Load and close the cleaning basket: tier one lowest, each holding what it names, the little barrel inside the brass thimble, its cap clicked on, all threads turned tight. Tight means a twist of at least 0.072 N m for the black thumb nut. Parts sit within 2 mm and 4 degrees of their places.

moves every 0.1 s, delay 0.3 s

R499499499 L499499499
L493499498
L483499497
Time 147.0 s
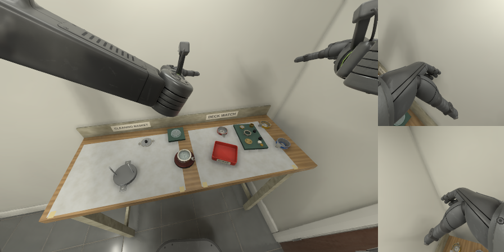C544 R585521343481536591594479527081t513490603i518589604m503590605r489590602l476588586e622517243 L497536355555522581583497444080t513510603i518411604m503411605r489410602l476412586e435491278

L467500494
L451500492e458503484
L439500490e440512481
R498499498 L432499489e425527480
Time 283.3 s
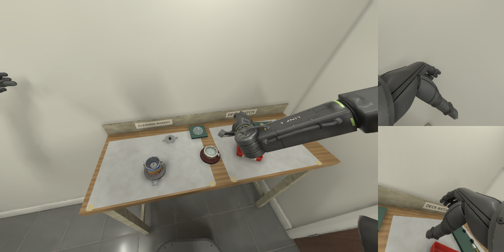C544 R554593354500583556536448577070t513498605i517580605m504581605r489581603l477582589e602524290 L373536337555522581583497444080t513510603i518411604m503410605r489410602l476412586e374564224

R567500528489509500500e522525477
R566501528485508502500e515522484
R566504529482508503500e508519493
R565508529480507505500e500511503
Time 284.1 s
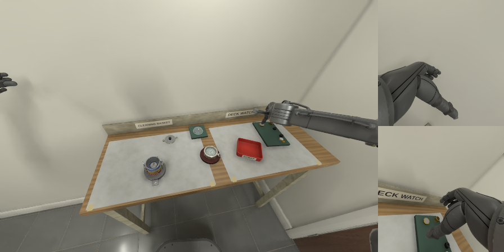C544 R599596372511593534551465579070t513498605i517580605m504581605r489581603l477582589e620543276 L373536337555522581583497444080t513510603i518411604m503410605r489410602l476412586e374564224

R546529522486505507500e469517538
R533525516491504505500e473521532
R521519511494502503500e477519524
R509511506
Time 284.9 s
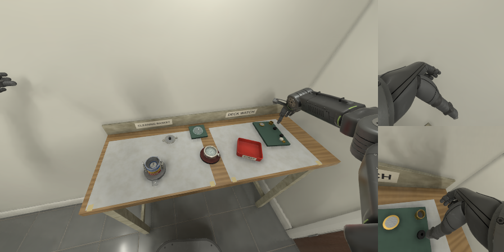C544 R629611385499600500561500579070t513498605i517580605m504581605r489581603l477582589e606549292 L373536337555522581583497445080t513510603i518411604m503410605r489410602l476412586e374564223

hold
R500499499
R500499499i500501500m500499500
Rt500498500i499503500m500488498r500494500l500498501
Rt500495499i497506499m500467485r500474494l501483504
Rt500493499i496507499m501461469r501457475l504460495
Rt500493499i496506499m502470461r502461460l505452473
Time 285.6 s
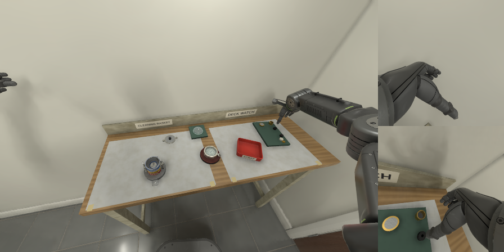C544 R629611385500600500561500579070t513498605i517580605m504581605r489581603l477582589e606550293 L373536337555522581583497444080t513510603i518411604m503410605r489410602l476412586e374564224

Rr502478460l503469460
Rm501496486r501494476
Rm500499495l500501484
Rl501500497
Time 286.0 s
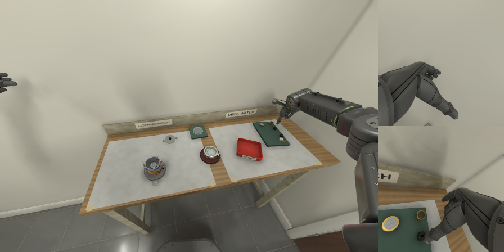C544 R629611385500600500561500579061t513491604i514588604m504541577r491540581l481543585e606550293 L373536337555522581583497444080t513510603i518411604m503410605r489410602l476412586e374564224

Rr500500499l501500497
Rr500500499
R499500499t500510501i500494501
R498500500t500515501i500489501
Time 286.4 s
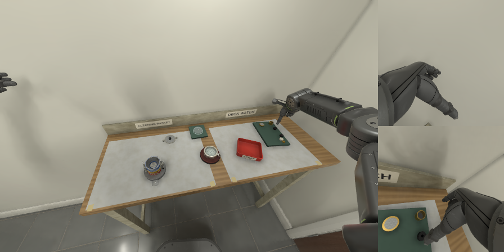C544 R629611385500600500561500579060t513490603i513587604m505537562r492534556l482532552e606550293 L373536337555522581583497444080t513510603i518411604m503410605r489410602l476412586e374564224

R497501500t500515501i500488501
R496501500t500512500i500492499
R496502500t500513500i500493499
R496502500t500506500i500490500
R496502501t500505500i500489500
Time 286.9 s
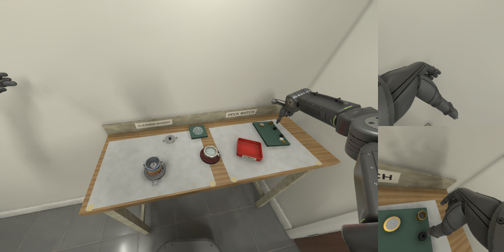C544 R628612386500600500561500579040t513504605i513575606m505537562r492534556l482533550e605550293 L373536337555522581583497444080t513510603i518411604m503410605r489410602l476412586e374564224

R496501501t500502500i500495500
R496501500i500496500
R496502500t500503500
R496502500t500502500i500496500
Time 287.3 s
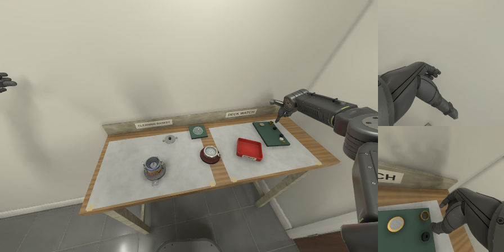C544 R626613386500600500561500579025t513513605i513564606m505537562r492534556l482533550e605550294 L373536337555522581583497444080t513510603i518411604m503410605r489410602l476412586e374564224

R496502500t500507499i501491498m500500499r500500498l500500498
R496502500t500501500i500498500m500500501r500500499l500500499
R495503500i500502500m500500501r500500501
R495506501m500500501r500500501l500500501
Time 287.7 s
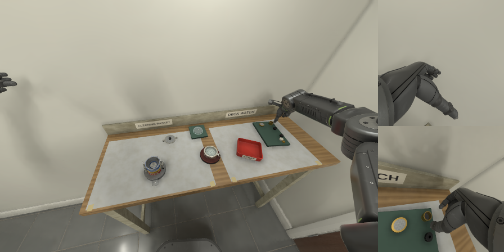C544 R625613387500600500561500579021t513515605i513561606m505537562r492534556l482533550e604551295 L373536337555522581583497444080t513510603i518411604m503410605r489410602l476412586e374564224

R494510501t500499500
R495513501
R496514500
R499511499
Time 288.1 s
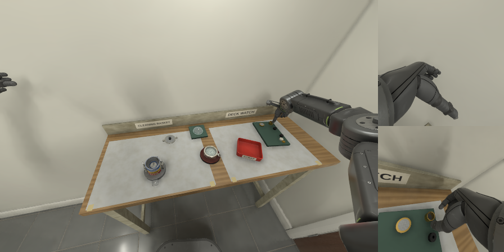C544 R623615387500600500561500579020t513516605i513561605m505537563r492534556l482533550e604551295 L373536337555522581583497444080t513510603i518411604m503410605r489410602l476412586e374564224

R500507498
hold
R500500499
hold
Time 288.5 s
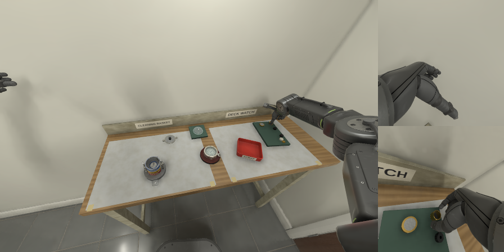C544 R622619387500600500561500579020t513516604i513562605m505537563r492534556l482533550e602553296 L373536337555522581583497444080t513510603i518411604m503410605r489410602l476412586e374564224

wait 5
R499499499
hold
hold
hold
Rt500503500i500498500
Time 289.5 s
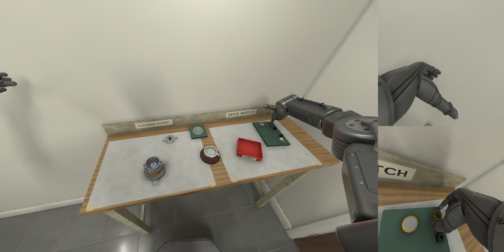C544 R622620388500600500561500579020t513516604i513562605m505537563r492534556l482533550e602554296 L373536337555522581583497444080t513510603i518411604m503410605r489410602l476412586e374564224

Rt500509500i500492500
Rt500505500i500494500
Rt500506499i500494499m500500499r500500499l500500499
Rt500501500i500498500m500500499r500501500l501500500
Rt500503500i500496500
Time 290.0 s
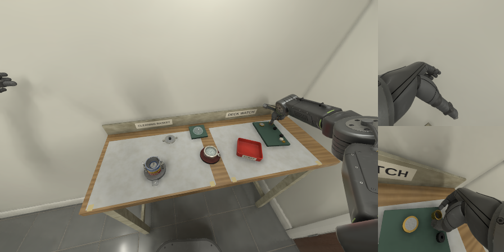C544 R622620388500600500561500579014t513521604i513558605m505537563r492534556l482533550e602554296 L373536337555522581583497444080t513510603i518411604m503410605r489410602l476412586e374564224

Rt500502500i500497500
Rt500506498i500493498m500500499r500500498l500500499
Rt501511497i502489496m500500497l500500498
hold
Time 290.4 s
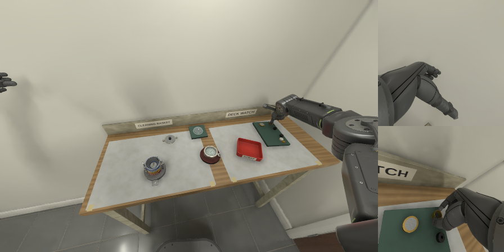C544 R622620388500600500561500579010t513523604i513555606m505537562r492534555l483533550e602554296 L373536337555522581583497444080t513510603i518411604m503410605r489410602l476412586e374564224

Rt501512497i502489497m500500497r500500498l501500498
Rt501510498i501492498m500500497r500500498l501500498
Rt500506499i500495499r500500498
Rt500504499i500496499m500500497r500500498l500500498
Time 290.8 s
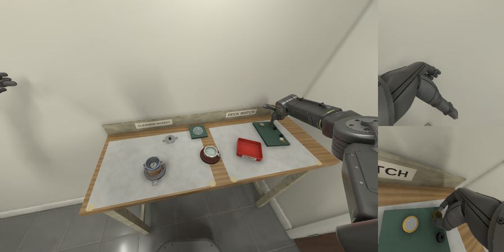C544 R622620388500600500561500579008t513524604i514553605m505537559r492534554l482533548e602554296 L373536337555522581583497444080t513510603i518411604m503410605r489410602l476412586e374564224

Rr500500498
Rm500500499r500501498l500501499
hold
R500494498
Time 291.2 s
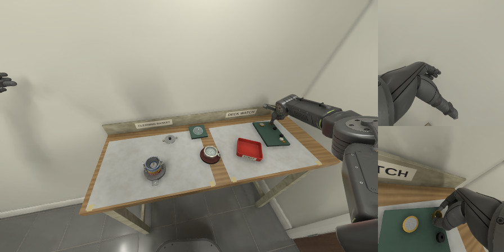C544 R622620388500600500561500579009t513524604i513554605m505537556r492534551l483533546e602554296 L373536337555522581583497444080t513510603i518411604m503410605r489410602l476412586e374564224

R500485498
R498470497502499499500
R494455495505496497500
R485446491509493495500e524466475
R472445484513490494500t500506499i500495499m500500501
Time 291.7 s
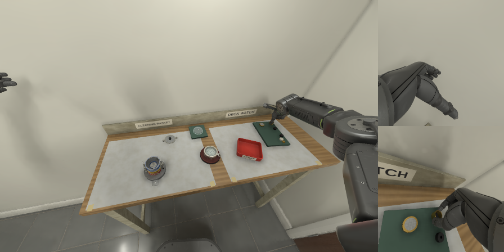C544 R622618387500600500561500579009t513524604i513554605m505537555r492535550l482534545e603553296 L373536337555522581583497444080t513510603i518411604m503410605r489410602l476412586e374564223

R459453478515488493500t501507498i501493498
R448465473517487493500t501508498i501492498m500501499r499501499l500501499
R443477471518486493500t501509498i501491497r499501498
R440486470518486493500t500510498i501490497m500500498l500500498
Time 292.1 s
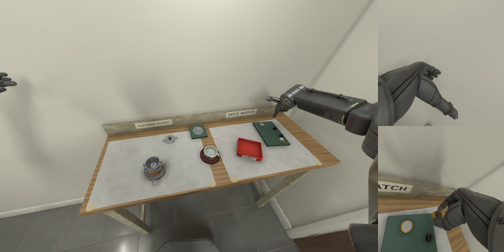C544 R618603386504600509556490582009t513524604i513554605m505537555r492535550l482534545e610543289 L373536337555522581583497444080t513510603i518411604m503410605r489410602l476412586e374564223

R439492470518485493500t501511497i502489496m500500498r500501498l500500499
R438497469518484494500i502489497e508509489
R437500469516483494500l500501499e504508495
R435501468514483495500e501506500
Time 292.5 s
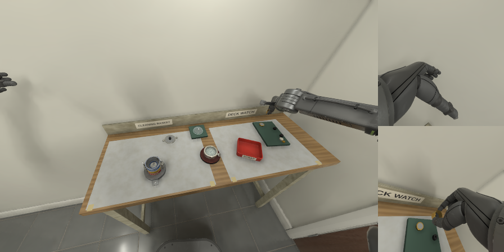C544 R600593378510595530541469586009t513524604i513553605m505538554r491536548l482535544e618541278 L373536337555522581583497444080t513510603i518411604m503410605r489410602l476412586e374564224

R435501468510482496500e496505506
R435502469505482497500e494502510
R435501469502481498500e492499513
R435501469500481498500e489498517
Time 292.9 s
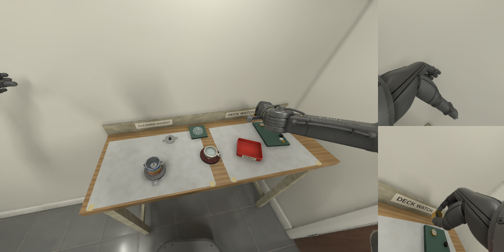C544 R580592368510587549523450584008t513525604i513554605m505537553r491536547l482535543e621544275 L373536337555522581583497444080t513510603i518411604m503410605r489410602l476412586e374564224

R436501469500480498500e488497518
R436501470500480498500e484496522
R436501470499480499500e481495524
R436501470499481499500e478495527
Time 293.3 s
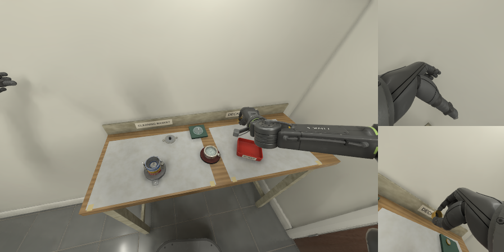C544 R558591358502584555504445584008t513525604i513554605m505537553r491536547l482535543e618544278 L373536337555522581583497444080t513510603i518411604m503410605r489410602l476412586e374564224

R436501470499481500500e475497528
R436500470498481499500e469495530
R436499471495481499500e465490530
R437499471490481497500e460484529
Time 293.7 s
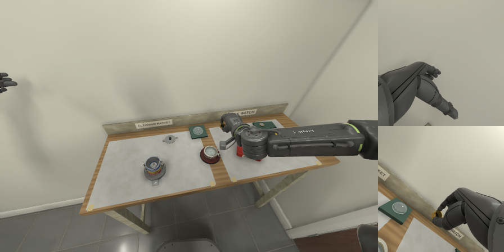C544 R536592349492584554484445582008t513525604i513554605m505537553r491536547l482535543e612542286 L373536337555522581583497445080t513510603i518411604m503410605r489410602l476412586e374564224

R438499472486482495500e456478527
R439498473484483494500e452473524
R440498474483484492500
R440499474483485491500
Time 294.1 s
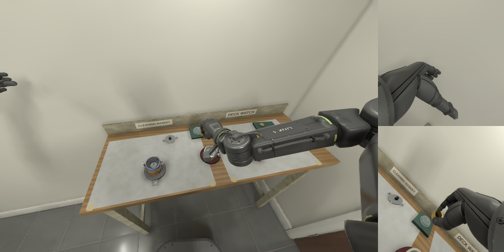C544 R514592339483587547465450579008t513525604i513554605m505537553r491536547l482535543e601539296 L373536337555522581583497445080t513510603i518411604m503410605r489410602l476412586e374564224

R440501474483486490500
R440504474484486490500e435477512
R444506475486487490500e436481508
R451509478488489491500
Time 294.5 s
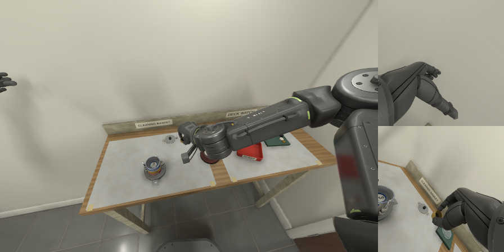C544 R493592330484595526447469579008t513525604i513554605m505537553r491536547l482535543e584530304 L373536337555522581583497445080t513510603i518411604m503410605r489410602l476412586e374564224

R460514482491492492500
R468521485493493494500
R478524489495495496500
R488523494497496497500
